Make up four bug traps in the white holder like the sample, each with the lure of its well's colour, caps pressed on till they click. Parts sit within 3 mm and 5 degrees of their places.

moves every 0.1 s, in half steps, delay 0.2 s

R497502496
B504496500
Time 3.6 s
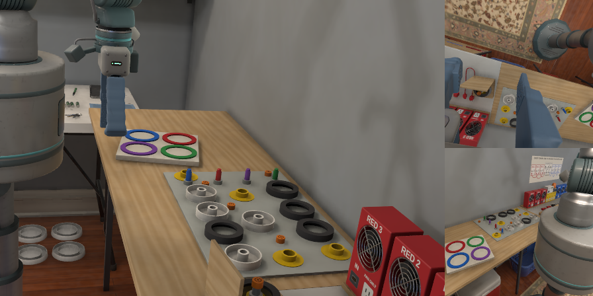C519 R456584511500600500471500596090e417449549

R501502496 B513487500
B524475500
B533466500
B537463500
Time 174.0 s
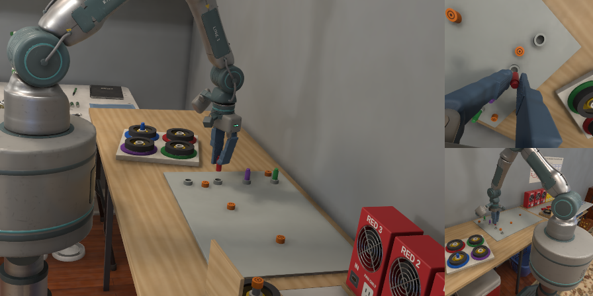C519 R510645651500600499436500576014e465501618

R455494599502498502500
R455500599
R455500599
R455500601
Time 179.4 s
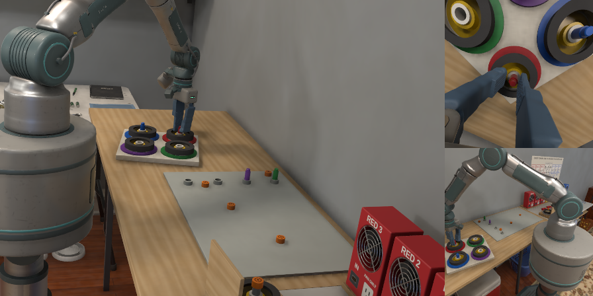C519 R478648724500600500435500576024e444519656

R525452462
R548464435
R565480411
R572490404
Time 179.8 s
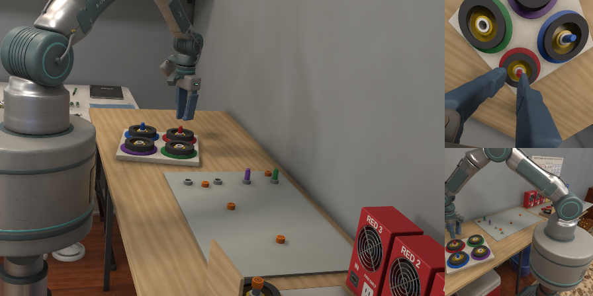C519 R483639718500600500435500576024e445511650

R573498399
R571500400
R571500400
R574500401
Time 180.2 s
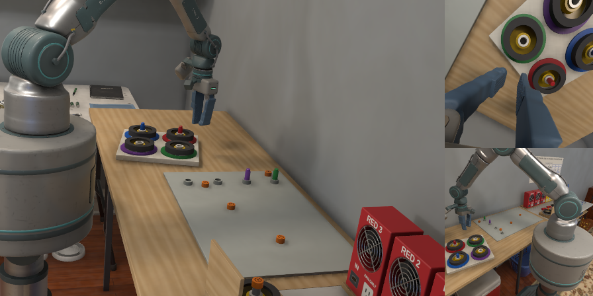C519 R497638699500600500435499576024e453507640

R573502399
R573502399
R573500399
R574500401
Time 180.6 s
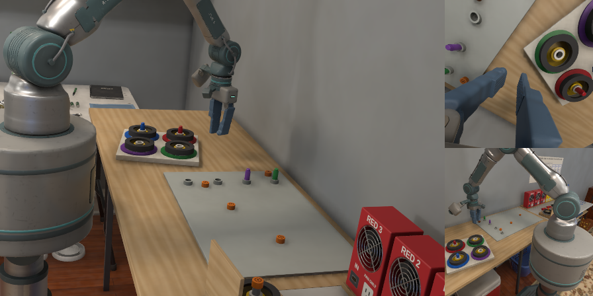C519 R512638680499600500435499576024e462506630

R572508402
R570518404
R558536417
R546548434
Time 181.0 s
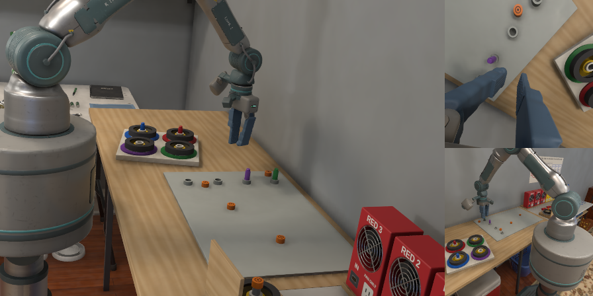C519 R527639661499600500435499576024e470508620

R525546462
R509532484
R497516496
hold
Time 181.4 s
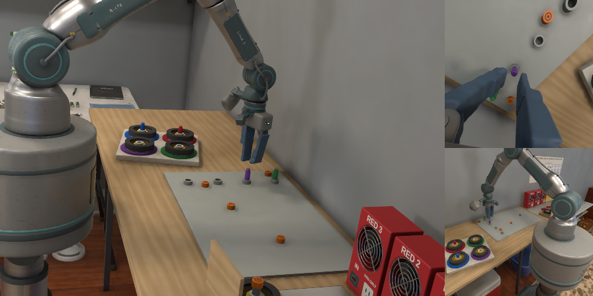C519 R534648652499600500435499576024e477513617

hold
hold
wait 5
R499514496
R499528496
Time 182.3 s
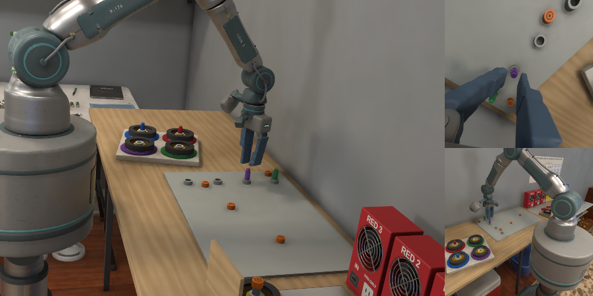C519 R533648652500600500435500576024e477514617

R499538496
R501538496
R501532496
R501526494
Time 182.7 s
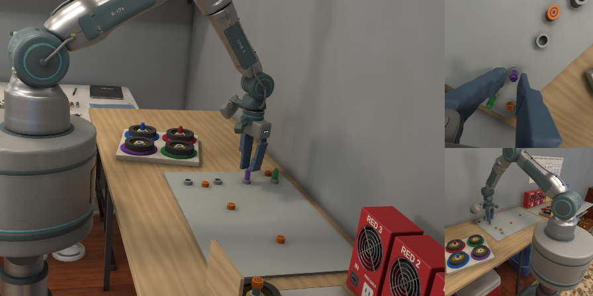C519 R534655652499600500435500576024e479518618

R501516494
R501510496
hold
hold
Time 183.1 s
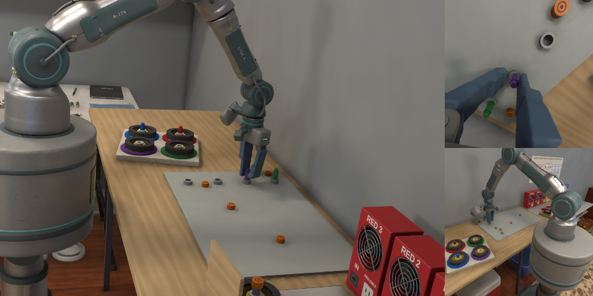C519 R534658651500600500435500576024e481520619

hold
R497500496500500500476
hold
hold
hold
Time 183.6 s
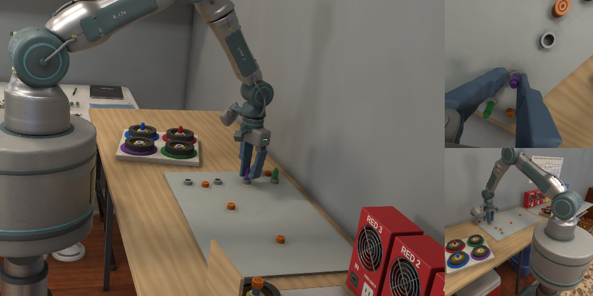C519 R534658651500600500435500576022e481520619

hold
hold
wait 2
R499484496
R499466496
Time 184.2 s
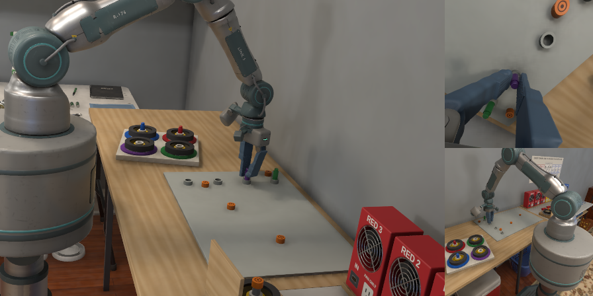C519 R534658651500600500435500576014e481520619

R496448499
R488446502
R458450517
R426458529
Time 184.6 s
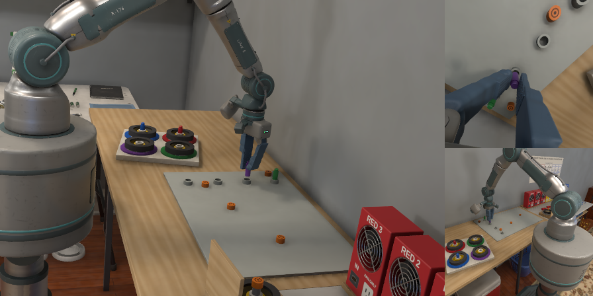C519 R533649652500600500435500576014e477514617

R401470543
R393486546
R391498547
R391500547
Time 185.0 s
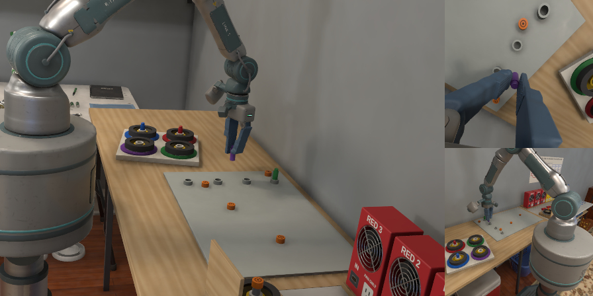C519 R516643660500600499435501576014e466504622

R389500547502500502500
R389500547
R391502547
R391502547
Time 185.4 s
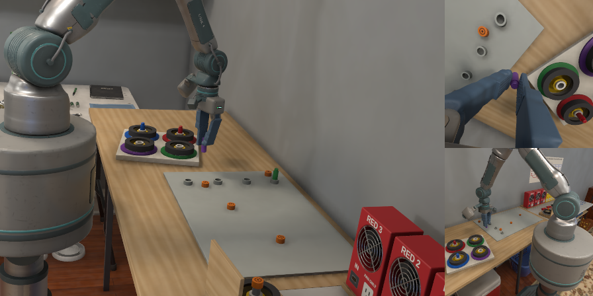C519 R491643671501600500435501576014e455499628

R389502547
R389500547
R391500547
R393502546
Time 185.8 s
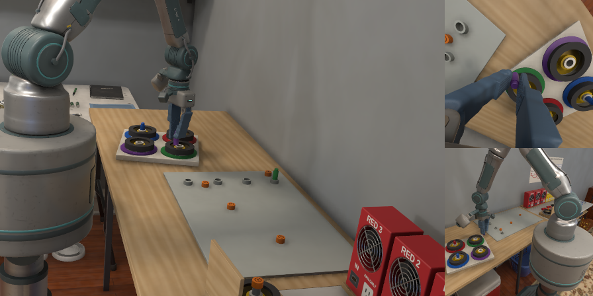C519 R469643680501600499435501576014e443496635

R399506543
R412508536
R442512524
R471514510
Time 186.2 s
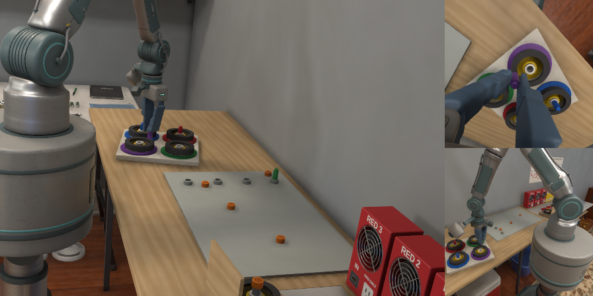C519 R452644688501600499435501576014e432495641

hold
R500504498
hold
hold
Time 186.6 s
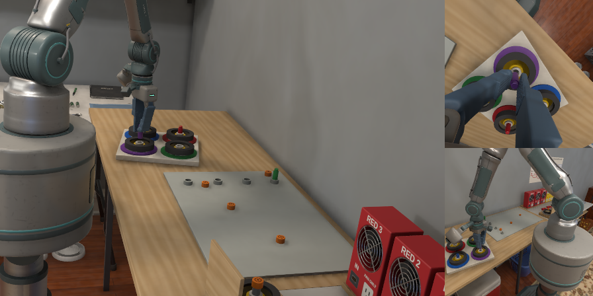C519 R448645690500600500435500576014e431496643

hold
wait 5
R499508496
R497514496
R497516496
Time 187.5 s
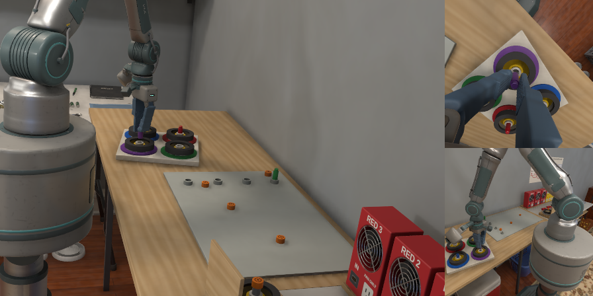C519 R448646690500600500435500576014e431496643

R498514498
R499512496
R499512496
R499510496
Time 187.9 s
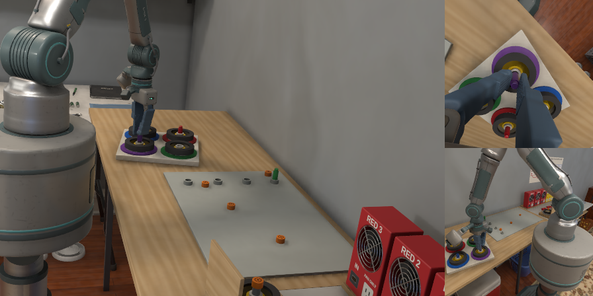C519 R448649690500600500435500576014e431498645

R499508496
hold
hold
hold
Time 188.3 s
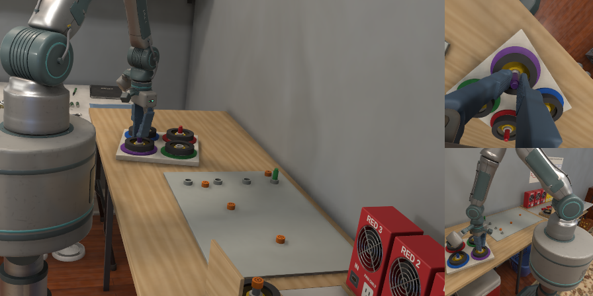C519 R448650690500600500435500576014e432499645

R500510498
R499516496
R501520496
R501516496
hold
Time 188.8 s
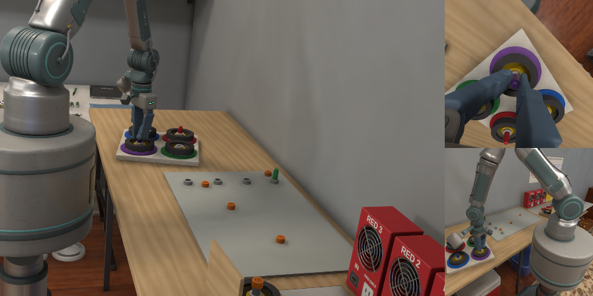C519 R448652690500600500435500576014e432500647

hold
hold
R498500498500500500510
R496500501
hold
